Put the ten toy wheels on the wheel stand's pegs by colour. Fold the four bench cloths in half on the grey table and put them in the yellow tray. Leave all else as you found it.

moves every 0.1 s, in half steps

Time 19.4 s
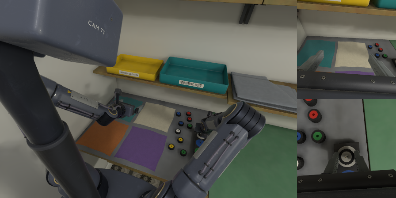C538 R586696410514588545595501468037e572584332 L478634409534544583592500462110e407552339

hold
hold
hold
R498498501502500499517
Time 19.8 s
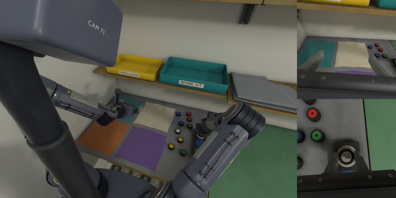C538 R586696410514589544595501468037e573585333 L478634409534544583592500462110e407552339

hold
R497498499500500500500
hold
hold
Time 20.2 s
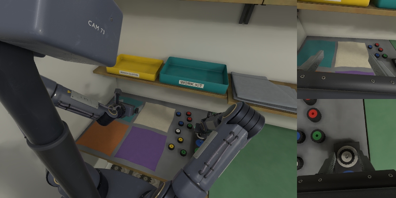C538 R586696410514589544595501468054e572585333 L478634409534544583592500462110e407552339

hold
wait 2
R499488498
R499472498
R498454496
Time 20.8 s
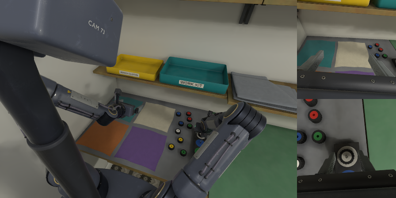C538 R586694410514588544595501468054e573584331 L478634409534544583592500462110e407552339

R492442492
R472448475
R451464455e467452473
R437484444e454452484
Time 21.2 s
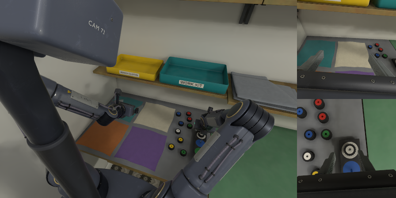C538 R581684405514588545595501468054e569575324 L478634409534544583592500462110e407552339

R433498439e441454499
R438502446e436460507
R448502453e434466513
R454502457499502498500e438474513
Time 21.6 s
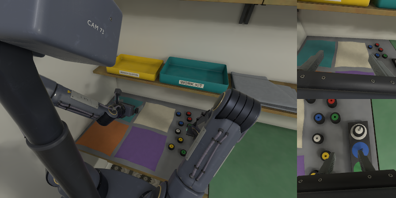C538 R568684393514588545595501468054e555566325 L478634409534544583593500462110e407552339

R458502461e472484496
R460504462
R466504466
R466508466
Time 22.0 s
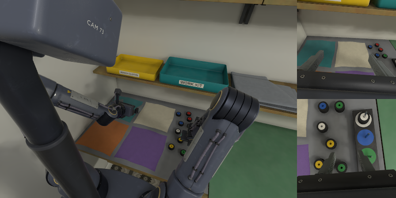C538 R560684385515588544595500467054e554564322 L478634409534544583592500462110e407552339

R460528462
R461548464
R474560480
R489562494
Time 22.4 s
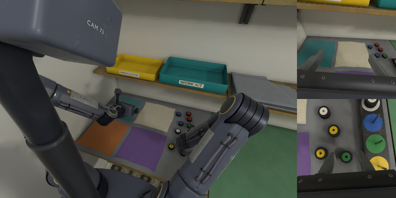C538 R553693379516588544595500467054e564571325 L478634409534544583592500462110e407552339

R497550497
R499530498
R499514498
hold
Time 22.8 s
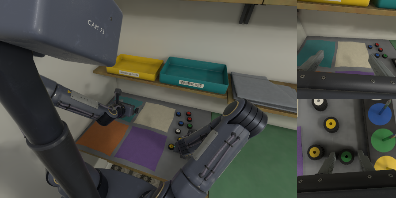C538 R553701379515588544595500467054e570579330 L478634409534544583592500462110e407552339

hold
R499498498500500500474
hold
hold
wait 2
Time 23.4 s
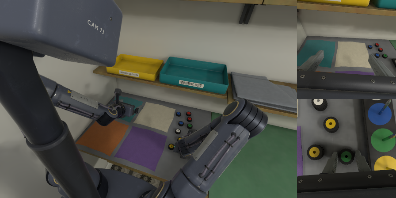C538 R553701379515588544595500467037e570579329 L478634409534544583592500462110e407552339

hold
hold
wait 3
R499488498
R499474498
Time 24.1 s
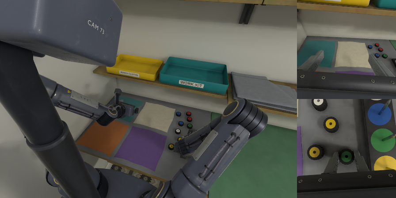C538 R553700379515588544595500467037e569578329 L478634409534544583592500462110e407552339

R499454498e465454473
R502438499e451440462
R517430499e444434450
R538432497e443440448
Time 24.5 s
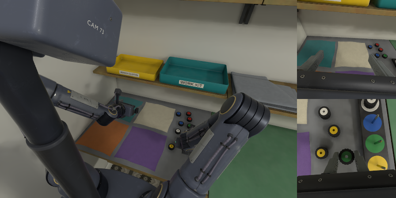C538 R554689379515588544595500467037e560567321 L478634409534544583592500462110e407552339

R561452501
R576478501
R581494501
R567498500
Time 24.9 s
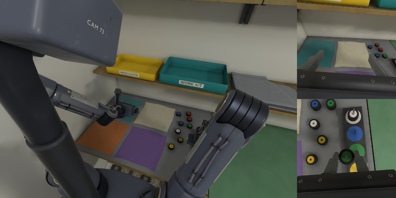C538 R570682379515588544595500467037e554561317 L478634409534544583592500462110e407552339

R545506499
R523510499
R510508498
hold
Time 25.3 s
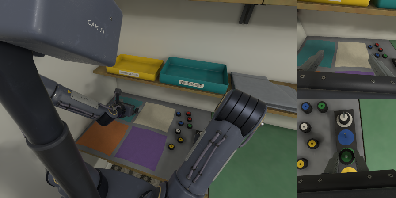C538 R576684379515588544595500467037e555563319 L478634409534544583592500462110e407552339

hold
hold
hold
R499502498
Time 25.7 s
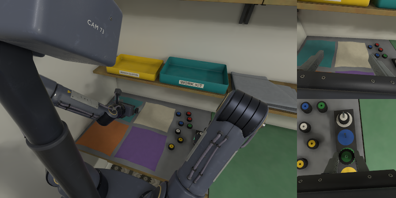C538 R576684379515588544595500467037e556563318 L478634409534544583592500462110e407552339

R499504498
R499508498
R497510497
R497510499
